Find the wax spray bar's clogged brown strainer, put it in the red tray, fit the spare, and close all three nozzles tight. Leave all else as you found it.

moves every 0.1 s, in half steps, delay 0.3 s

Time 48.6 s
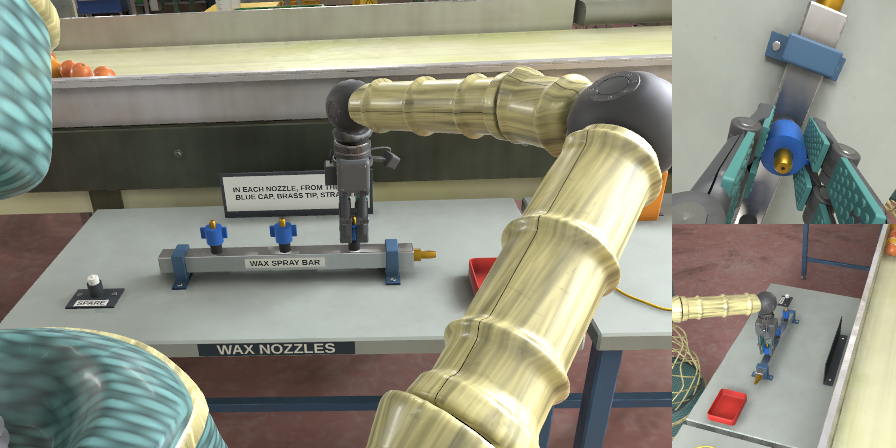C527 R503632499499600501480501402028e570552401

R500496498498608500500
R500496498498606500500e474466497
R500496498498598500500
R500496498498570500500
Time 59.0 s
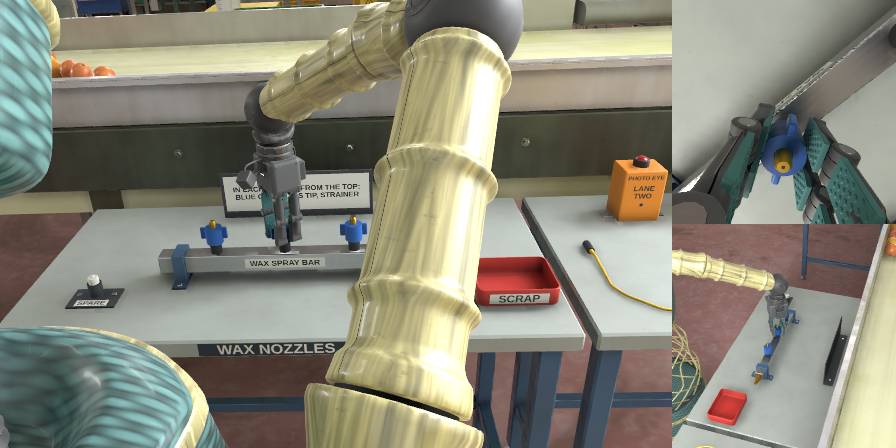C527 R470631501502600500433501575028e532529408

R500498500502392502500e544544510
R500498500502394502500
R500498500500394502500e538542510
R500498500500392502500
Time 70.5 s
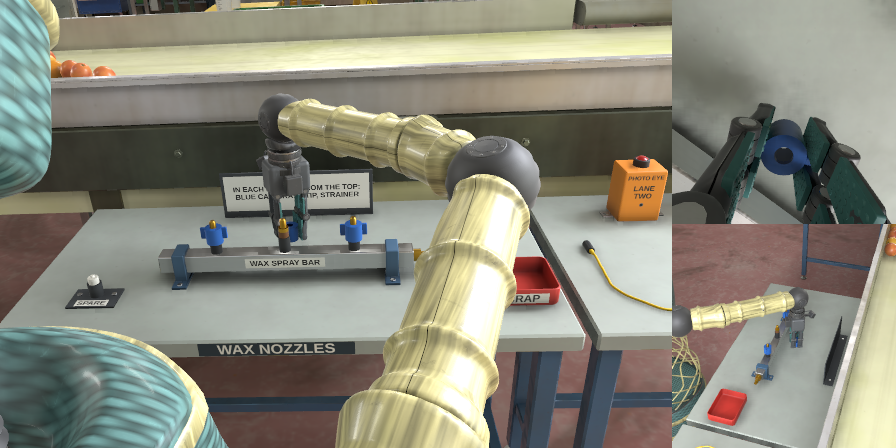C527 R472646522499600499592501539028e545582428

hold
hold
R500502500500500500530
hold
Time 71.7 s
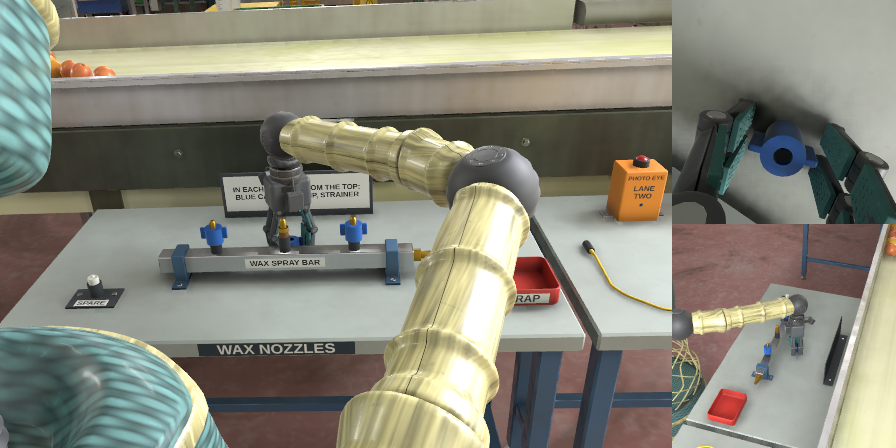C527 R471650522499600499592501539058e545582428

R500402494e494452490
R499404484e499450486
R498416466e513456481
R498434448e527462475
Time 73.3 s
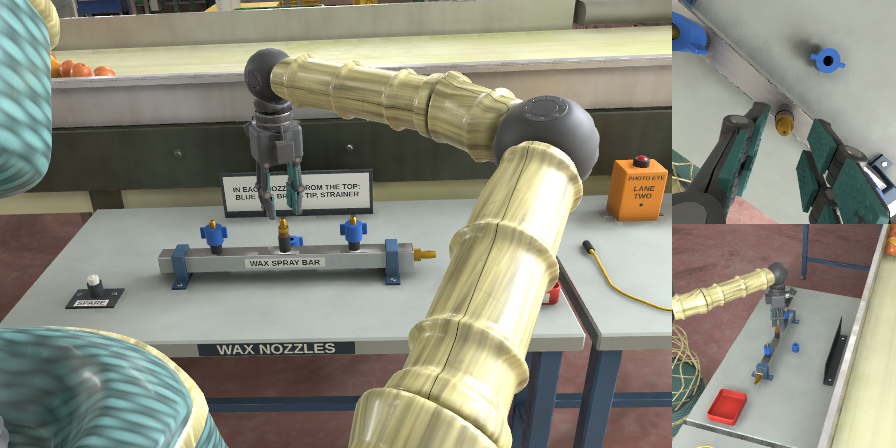C527 R471619501499600500592501539036e557565417

R500516500
hold
hold
R498500498500500500464
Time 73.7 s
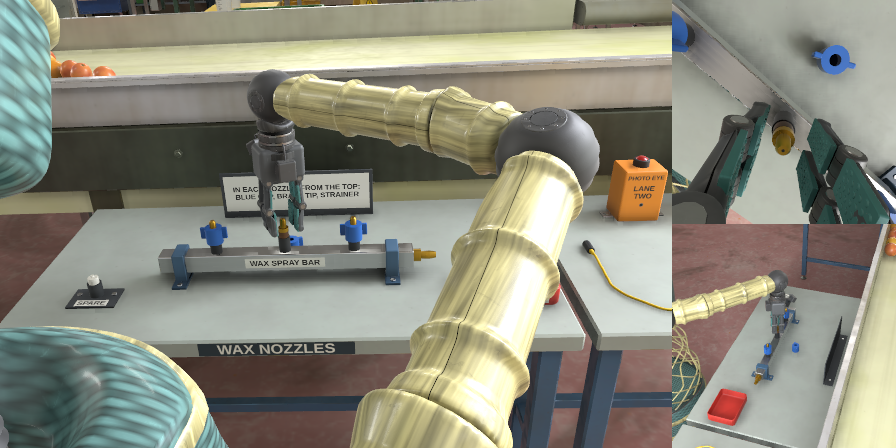C527 R471627501499600500592501539036e558569418

hold
hold
R500498500
hold
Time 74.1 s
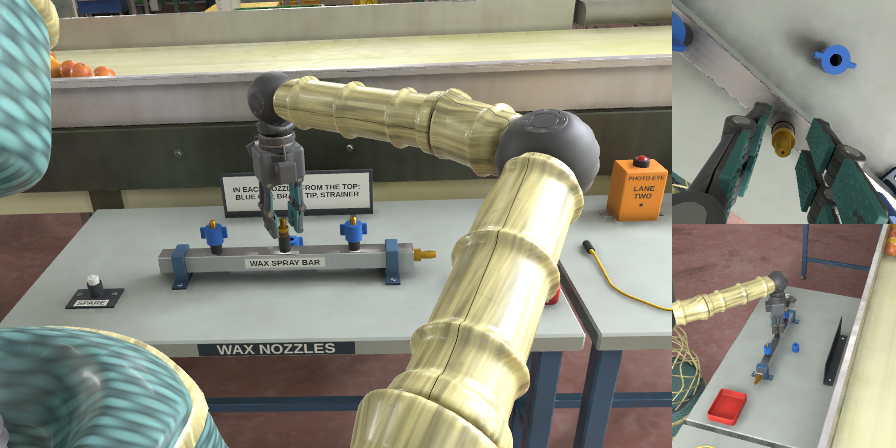C527 R471627501499600500592501539016e558569418

hold
hold
R496478500
R486456497
R456448490e472476507
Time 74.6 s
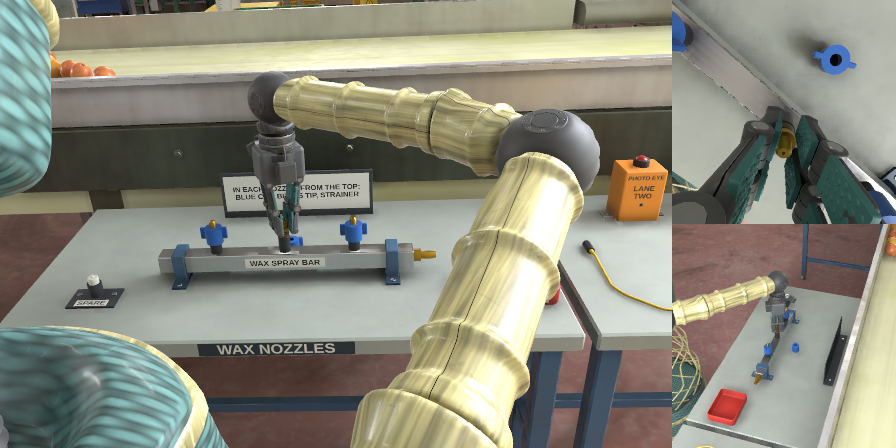C527 R471627501499600500592501539014e558569418

R427458483e455478516
R407476478e443480521
R401488475e439486523
R397494473e437490523
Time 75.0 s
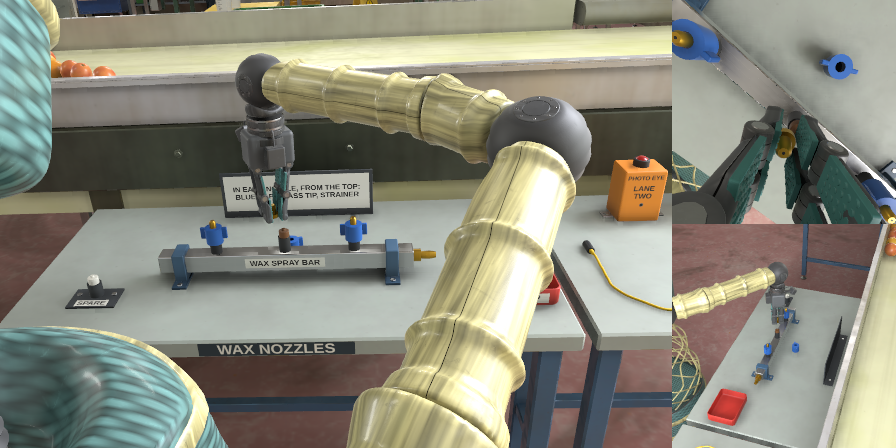C527 R462618499499600500592501539014e552564419

R397498473e433490523
R397500475e431492523
R397500475e427494523
R397500475e425494521
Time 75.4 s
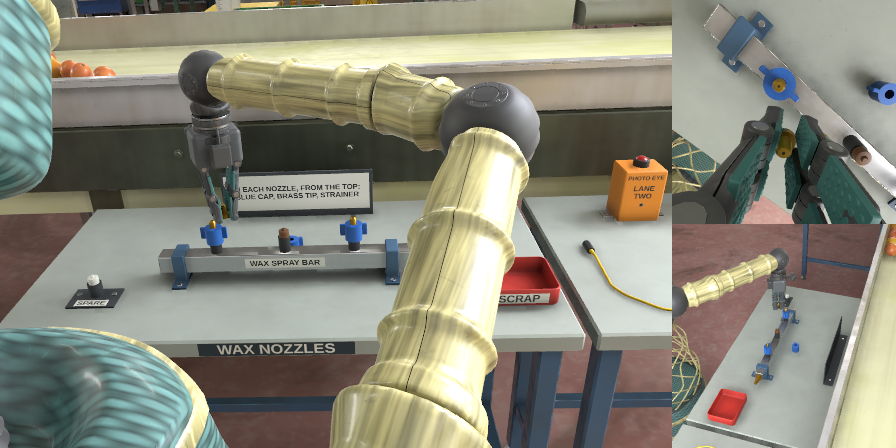C527 R440616494500600500592500539014e538561424

R395500473e423496519
R397500473e423496515
R397504475e417496512
R401514477e419504512
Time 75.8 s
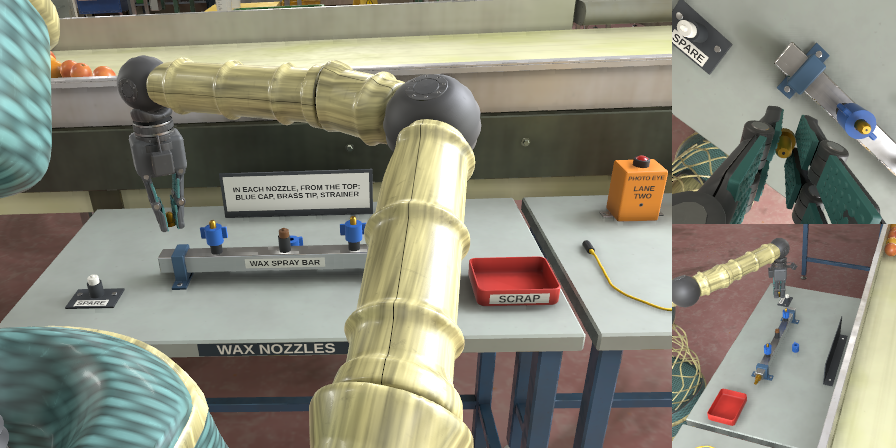C527 R417616488500600500592500539014e521559429

R405528476e423510513
R421550480e435524515
R443566485
R468564493
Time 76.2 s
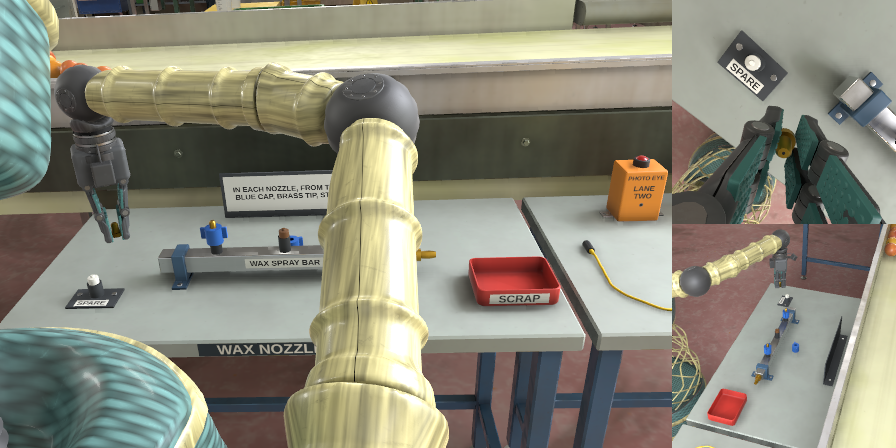C527 R395619483500600500592500539014e503560431

R488546497
R498524498
hold
R500498500498500500500
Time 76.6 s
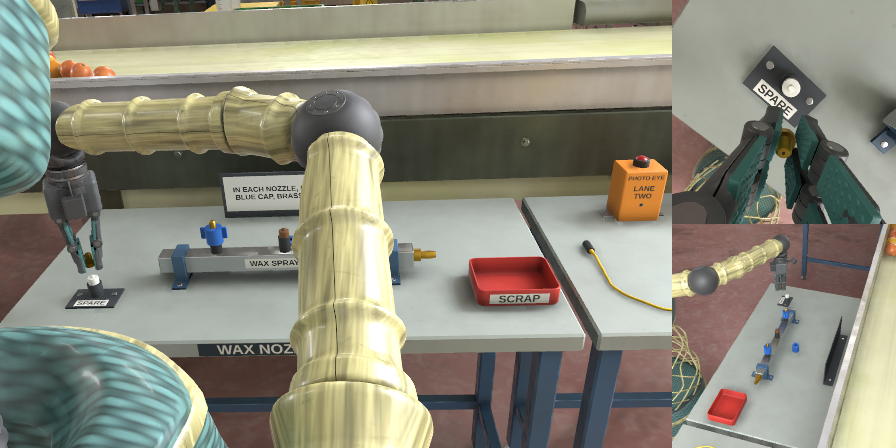C527 R387632481500600500592500539014e497565434

hold
hold
R491504514
R485510529e474520507
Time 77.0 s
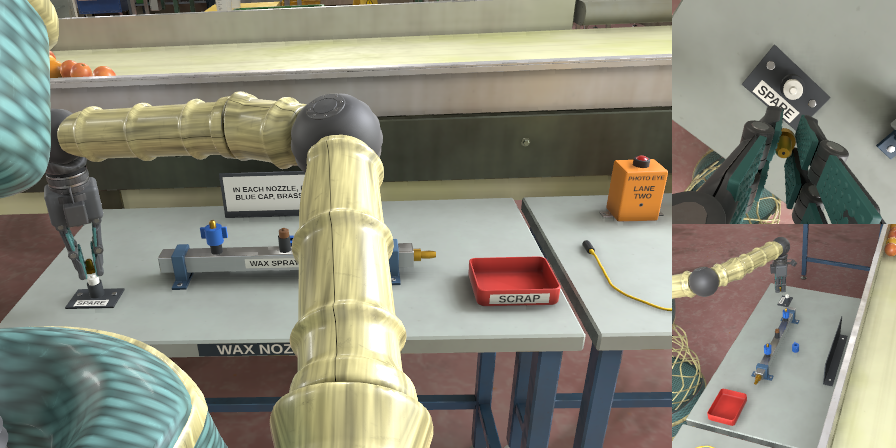C527 R386633481499600499592501539014e497566434

R480516537
R482520535502500500500
R489520522
R496522508
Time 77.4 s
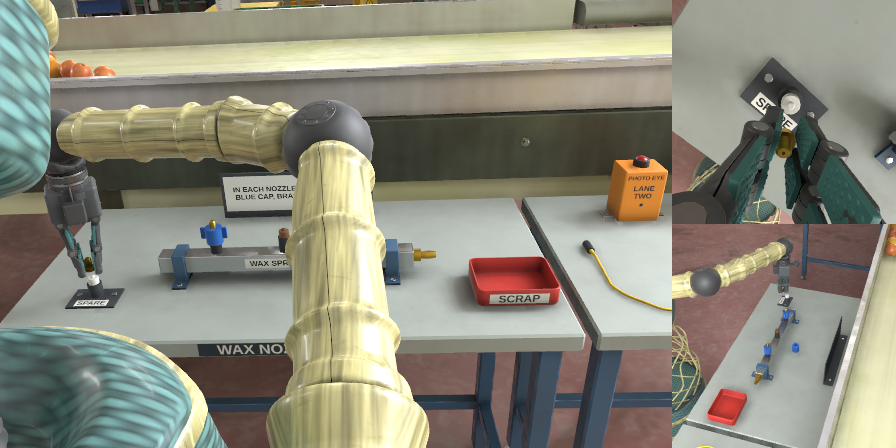C527 R384635487500600499592501539014e492569435

R500520502
R500518500
hold
hold
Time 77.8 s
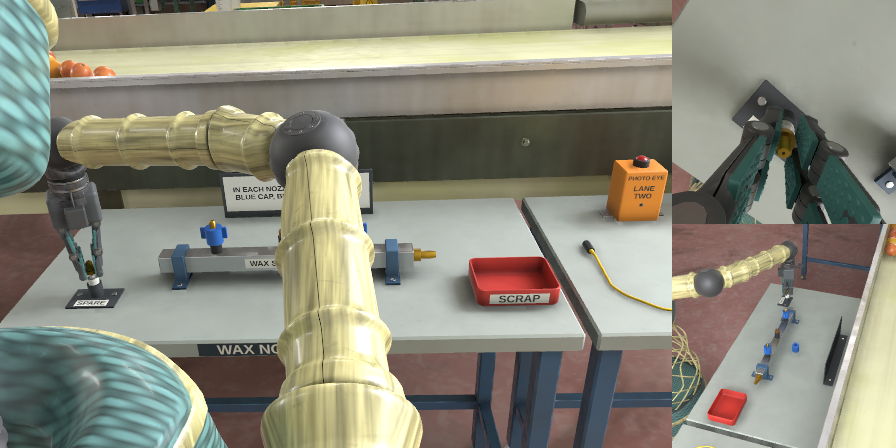C527 R382640490500600499592501539014e489572436

hold
R500500500500500500521
hold
hold
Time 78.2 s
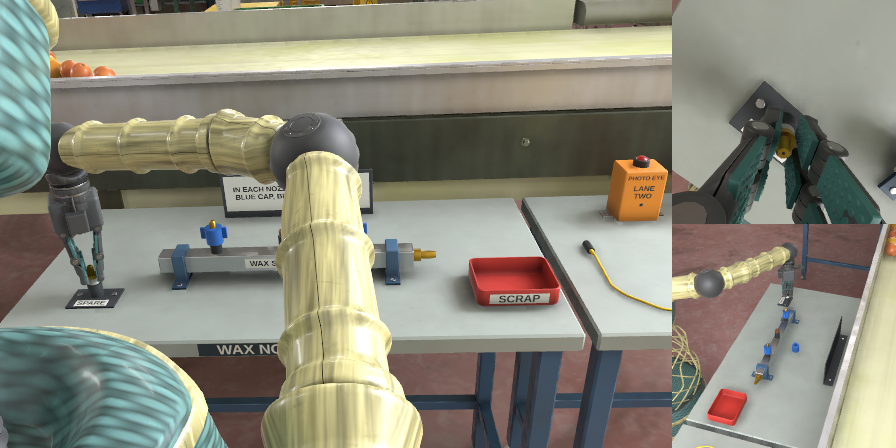C527 R382641490500600500592501539014e489572436

hold
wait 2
R500474498e502494498
R502446500e502480494
R514418503e508464490
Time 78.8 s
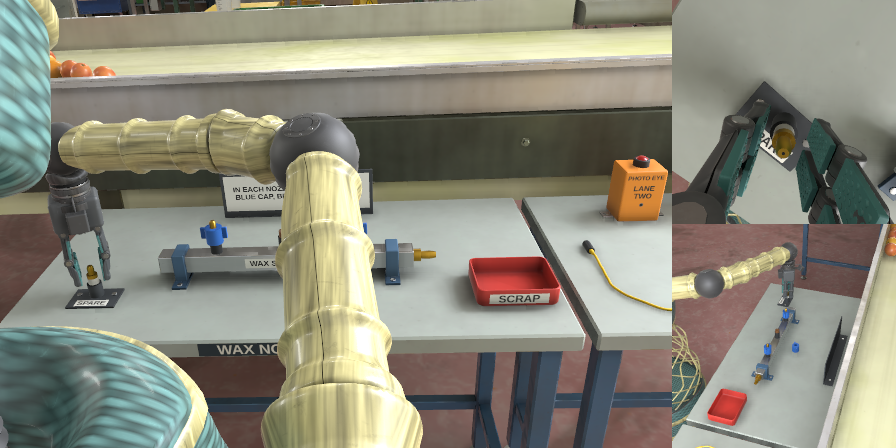C527 R382641490500600500592501539036e489572436

R528408503e521456487
R558418509e547460488
R584442512e571470489
R601470515e587484490
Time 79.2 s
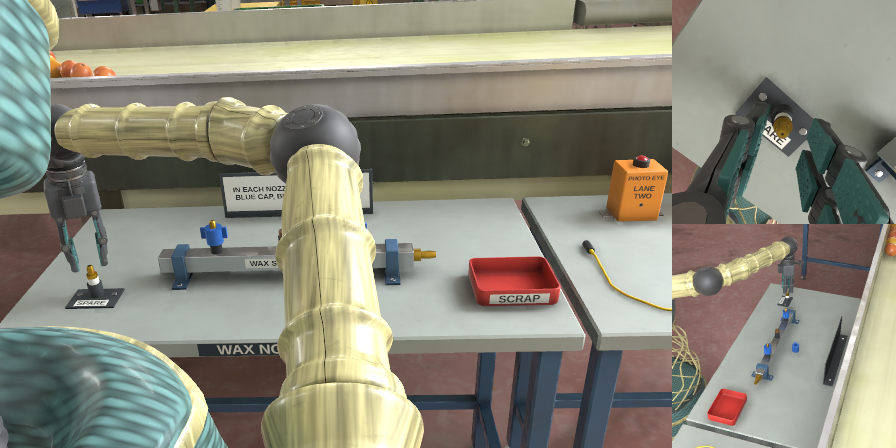C527 R384628490500600500592501539036e492565434

R608488513e591494490
R608498513e591498488
R609498515e589500486
R607500515e585504484
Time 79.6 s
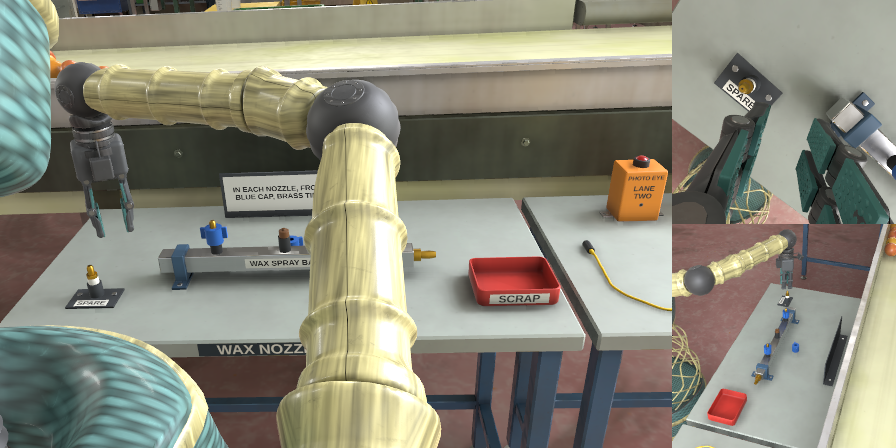C527 R403618492499600500592501539036e510561431

R609500515e585504480
R607500515e581504478
R607498515e577504475
R607500515e575506473
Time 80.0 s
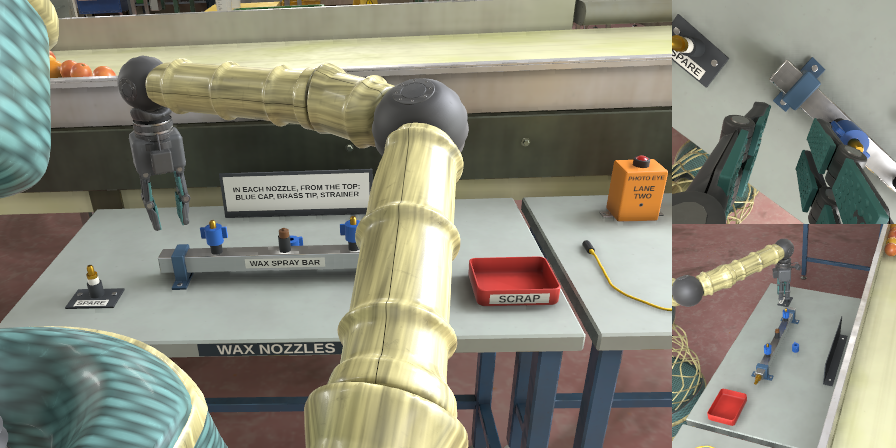C527 R427617495499600500592501539036e529562427

R609502515e573508473
R605506515e569512473
R596512512e561514475
R572520509e545514482
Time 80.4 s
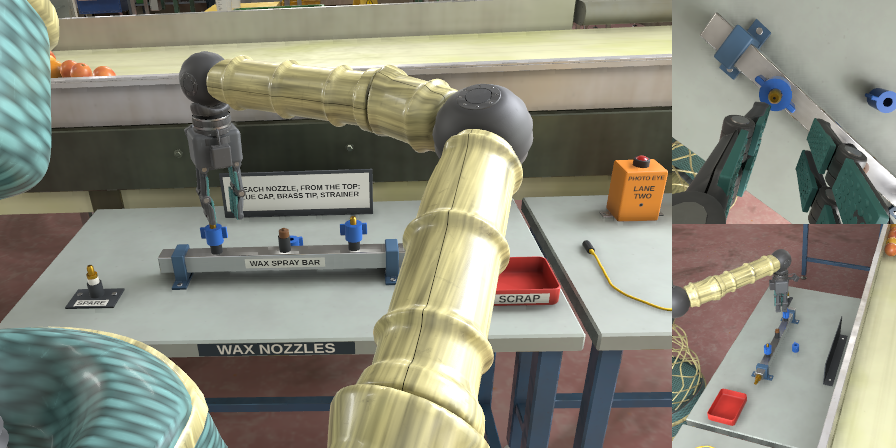C527 R451617498499600500592501539036e546563422

R544522506e527512489
R518516503
hold
hold
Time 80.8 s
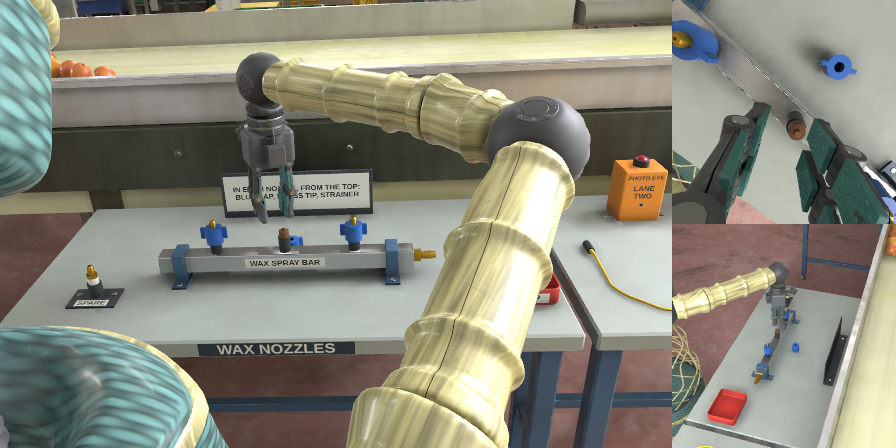C527 R469621501499600499592501539036e557566417

hold
R500518500
R500536500
R500540500
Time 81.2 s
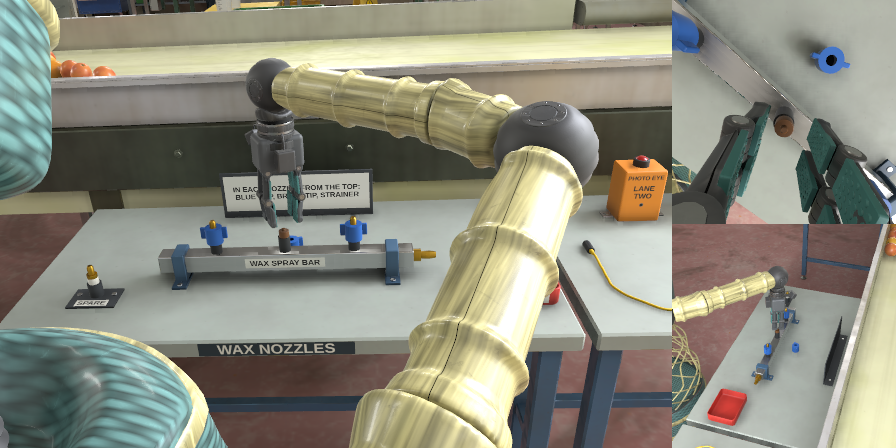C527 R471622501499600499592501539036e557566417

R500530500e506518504
hold
R498506500
R498500500
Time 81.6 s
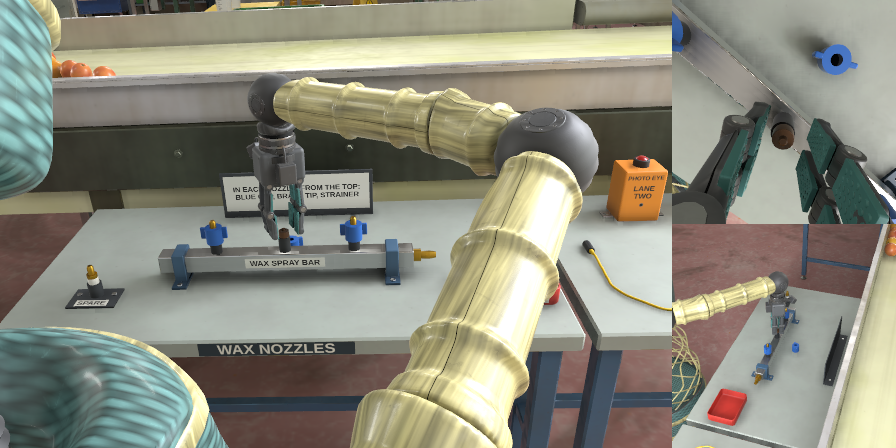C527 R471629501500600499592501539036e558569418

R498500500500500500464
hold
hold
hold
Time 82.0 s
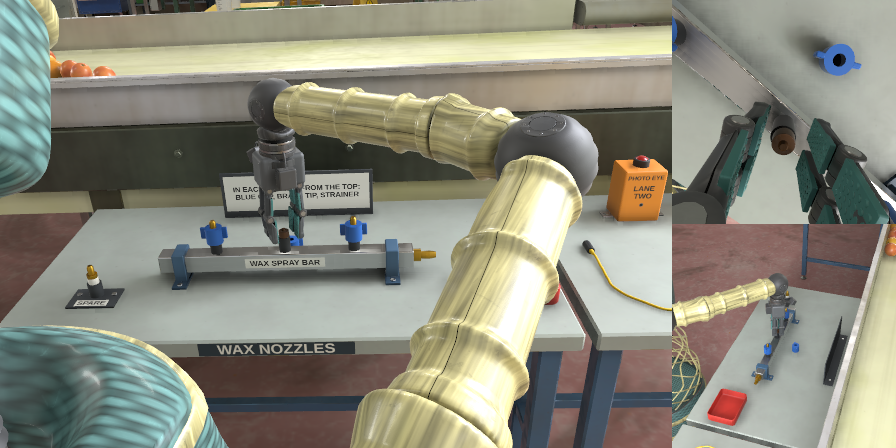C527 R471630501500600499592501539035e558570418

hold
hold
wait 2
R500478500
R502458498
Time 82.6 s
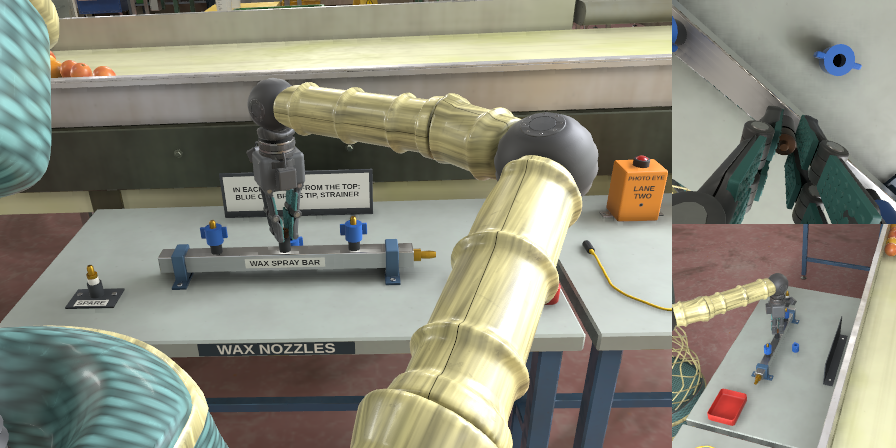C527 R471630501499600499592501539015e558570418

R508438496500508500500e500474490
R522432495500516500500e509470482
R552440490500524500500e531472469
R581458484500528498500e552480458
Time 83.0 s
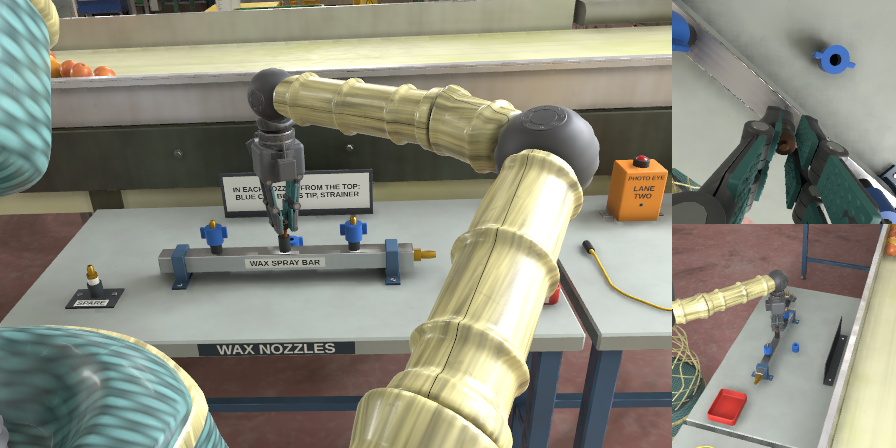C527 R471622501499600499593501537015e558566417

R601476479500530500500e566488449
R605492477498530500500e571498445
R605496479498530500500e566502447
R607498479500530498500e565504445
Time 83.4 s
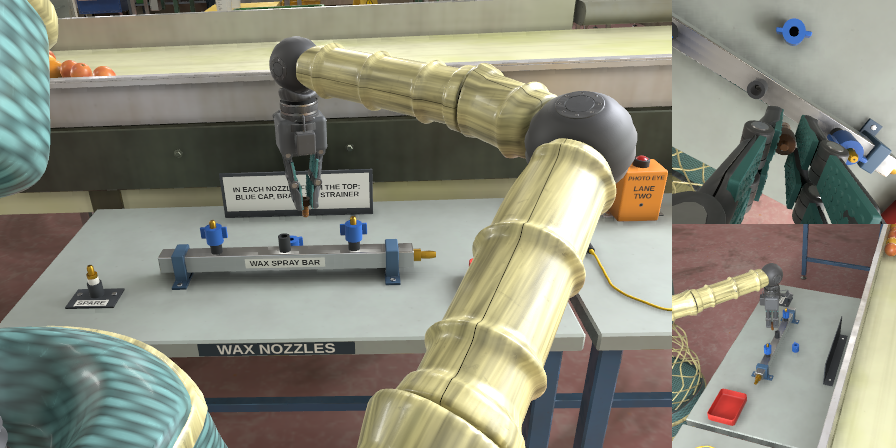C527 R487613497499600500599501517015e568562408

R605500477500530498500e561506445
R605500479498530500500e557506445
R607498479498530500500e555506444
R607498479500530498500e553508442
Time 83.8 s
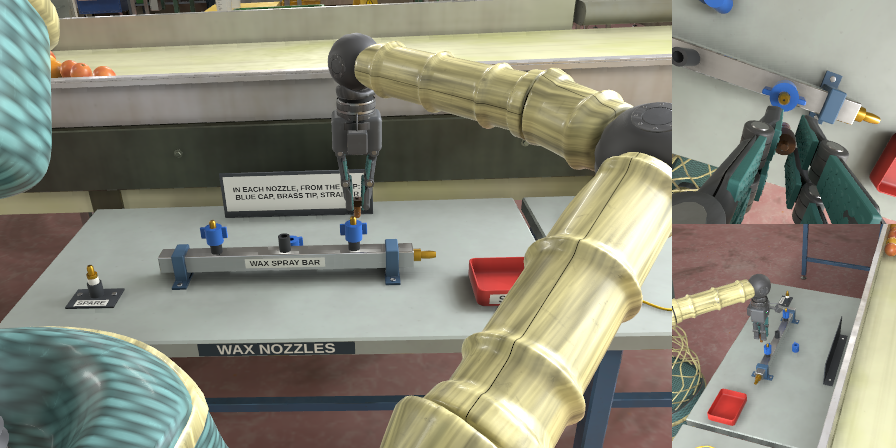C527 R511612492499600500600501494015e583563396

R607500477500530498500e549508442
R607500477500530500500e544510446
R605498479500530500500e543510444
R603500479500530498500e539510446
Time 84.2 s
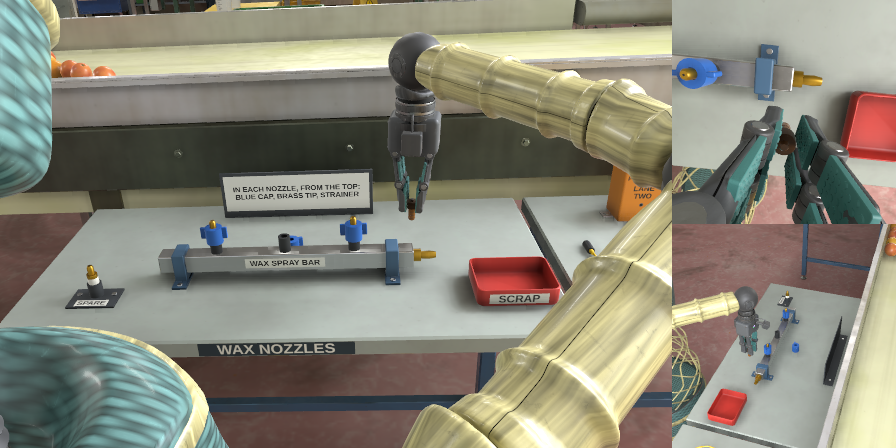C527 R535612487499600500596501471015e594565383

R605506477498530498500e536514448
R601516479498530500500e534520452
R589536482500530500500e530524459
R573554485500530498500e526526467
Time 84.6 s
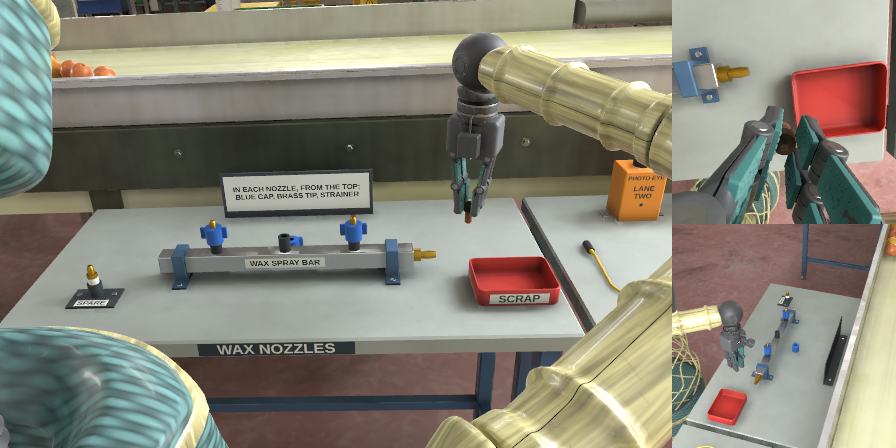C527 R558613482499600500587501450015e603567371

R544556492500530498500e517522479
R518546497500528500500e508514492
R502522498500518500500e504508498
hold
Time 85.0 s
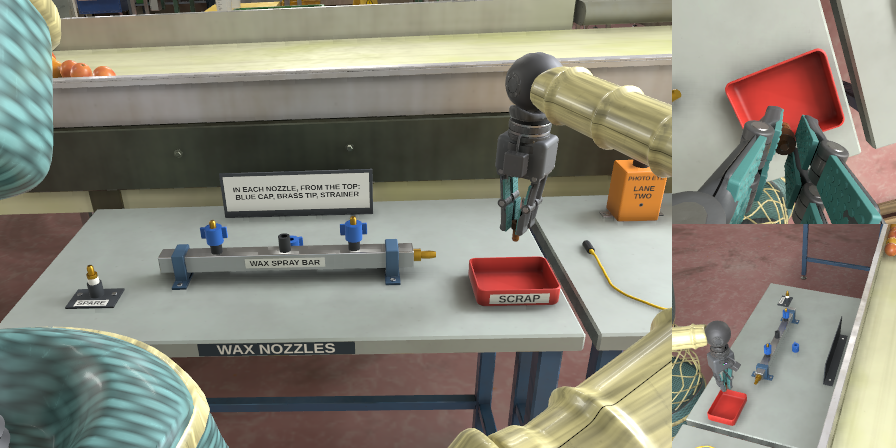C527 R574623478499600500573501432014e609573363

hold
R498500500
hold
hold
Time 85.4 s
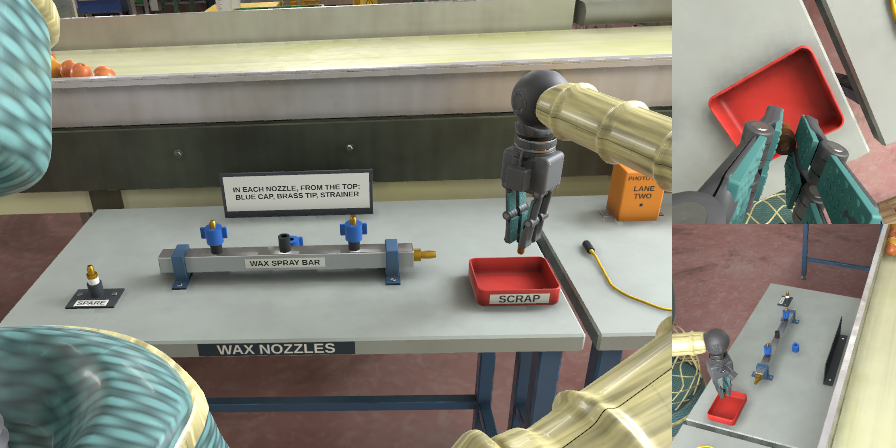C527 R574626478499600500567501426014e609574363

hold
R496498500
hold
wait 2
R494516506
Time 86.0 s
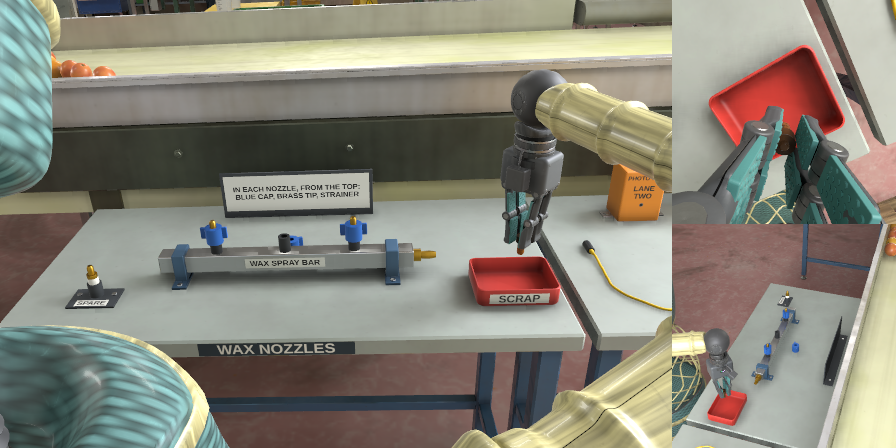C527 R574626478499600500567501426014e609574363

R490534510
R492554508
R496562504e504524506
R498554500e504522504
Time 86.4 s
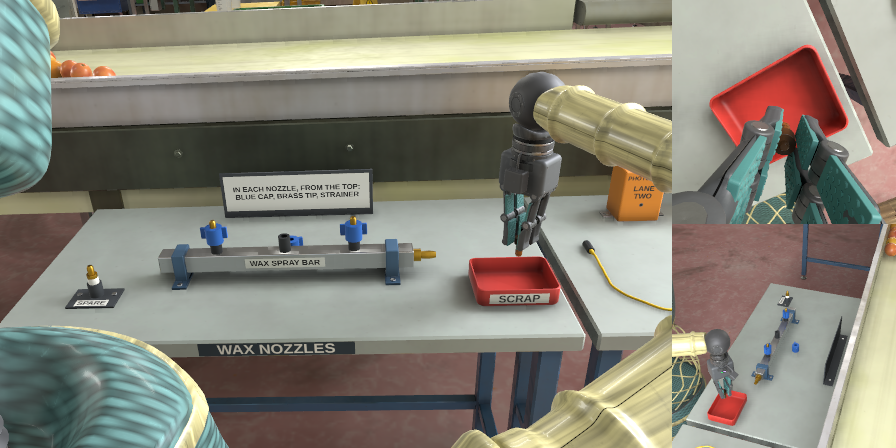C527 R573630479499600500567501426014e609574364

R498540500e504518500
R498526500
R498520500
hold
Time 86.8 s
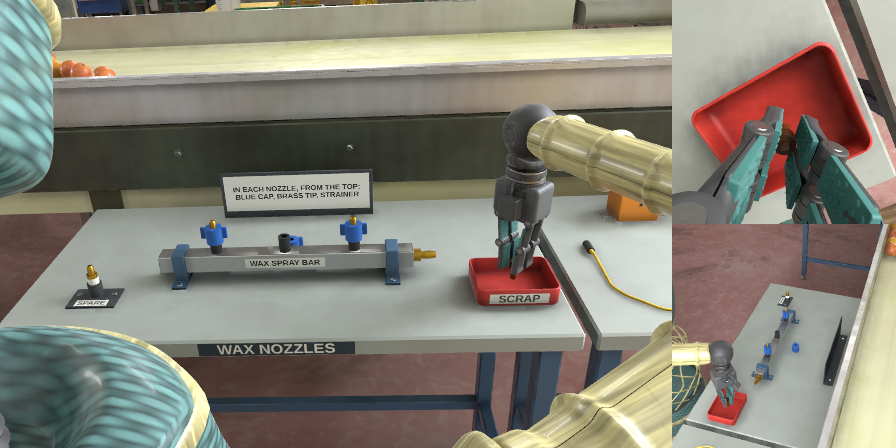C527 R573642480499600500568501426014e609579365

R498502500
hold
hold
R500500500500500500521
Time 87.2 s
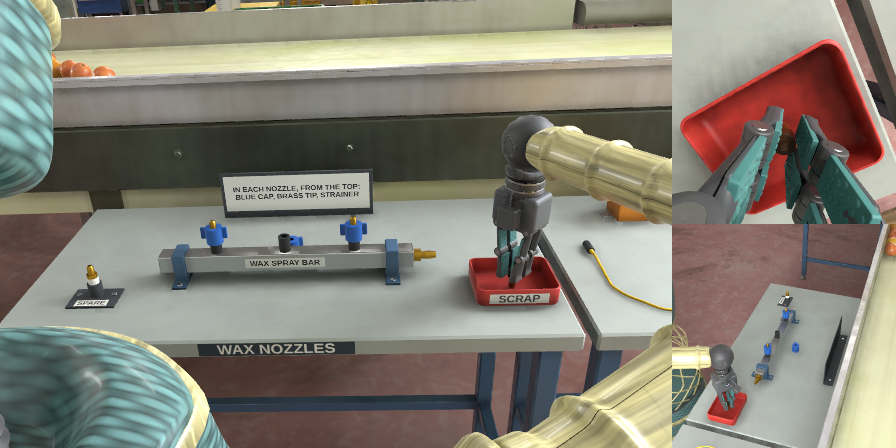C527 R573644480499600500568501426014e610580365

hold
hold
hold
hold
hold
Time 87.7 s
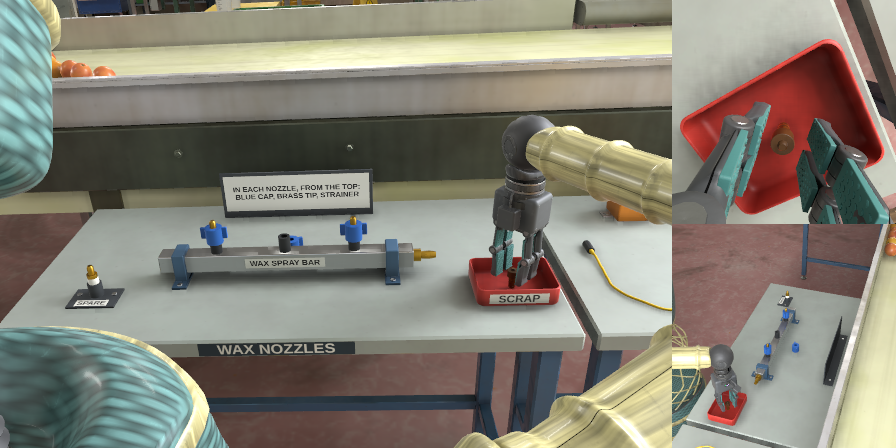C527 R573644480499600500568501426036e610580365

R498474500
R498448500
R492420500500494498500e494474498
R480406499500486498500e490470504
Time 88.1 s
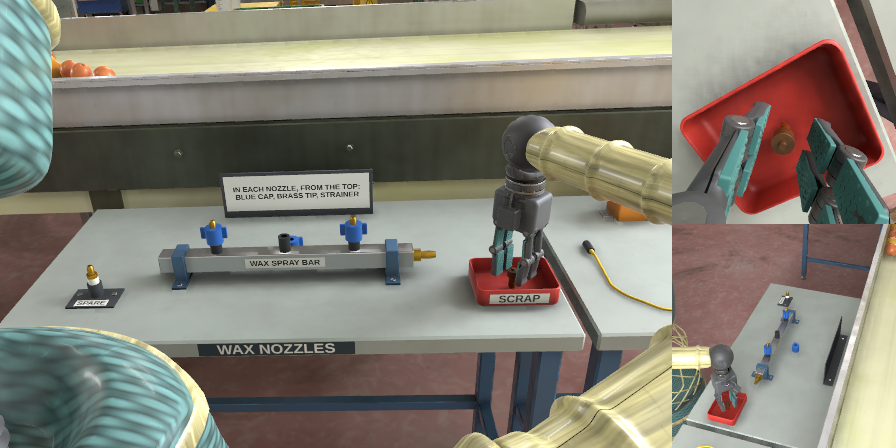C527 R573643480499600500567501426036e609579365

R458410502500484500500e483466513
R436426503500484500500e479466521
R414452504498482500500e475472531
R400474503498482500500e472478537
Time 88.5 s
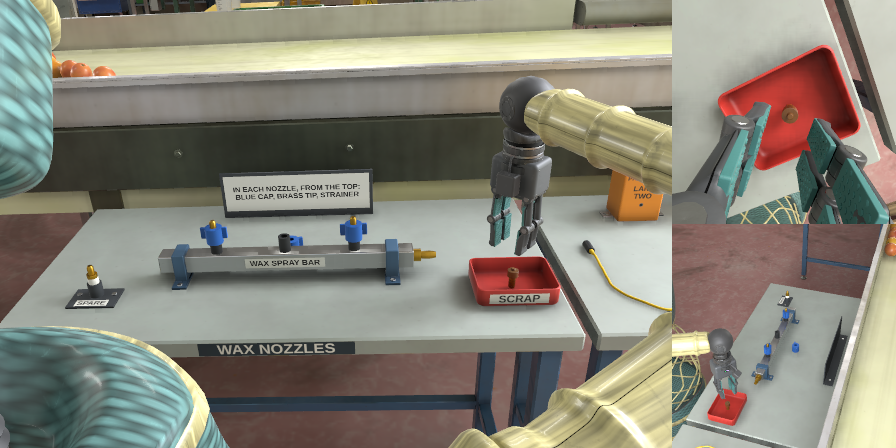C527 R568624480499600501573501432036e607572366

R394490503500484500500e470482539
R394496503500484500500e470486541
R394500505500482500500e466488546
R392502505500482502500e464486546
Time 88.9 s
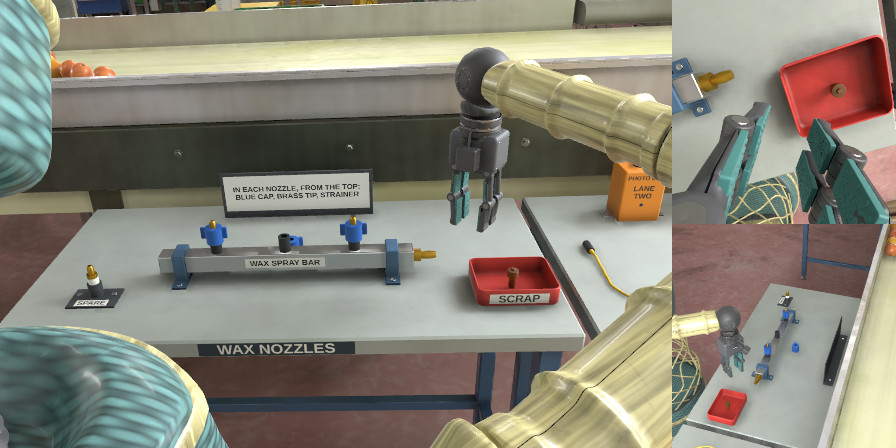C527 R548617481500600500581500442036e601567374

R394500503500484502500e462486544
R394498503500484500500e458488548
R394498505500482500500e454488550
R394500505500482502500e452488550
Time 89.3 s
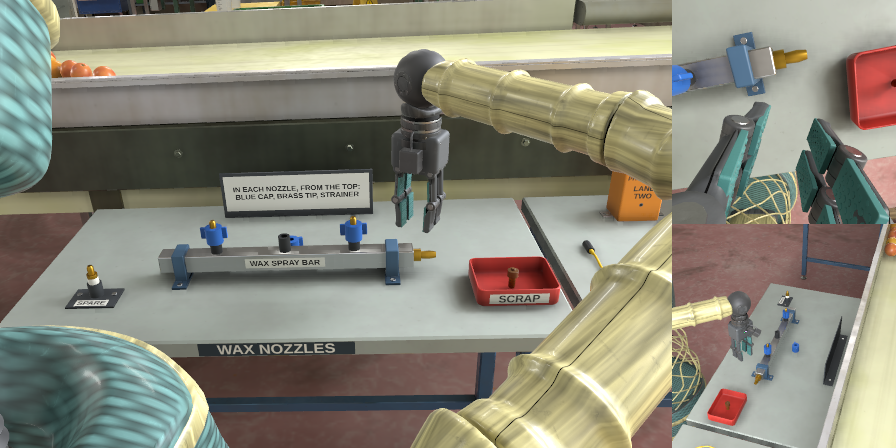C527 R525617482499600500588500453036e593564384

R394500503500484502500e450490550
R394500503500484500500e446490550
R394500505500482500500e442490549
R394500505500482502500e440492549
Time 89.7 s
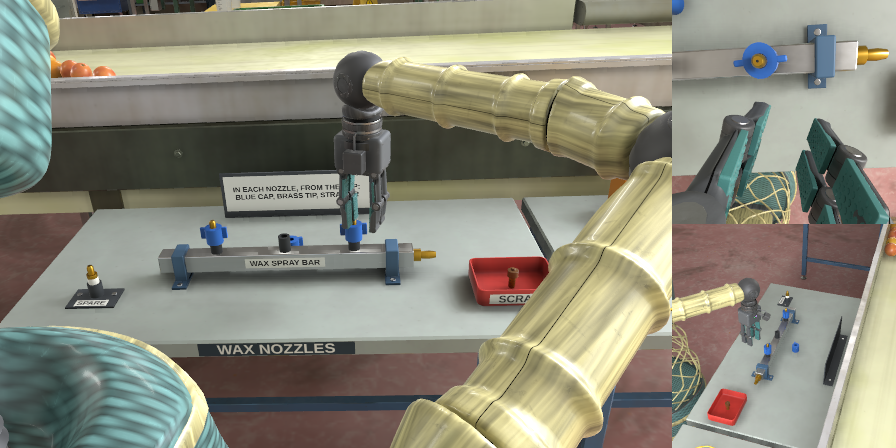C527 R501617483500600500594500465036e583561395

R396500503500484502500e438494547
R396500503500484500500e436494545
R394498503502482500500e430496547
R394498505502482500500e428496545
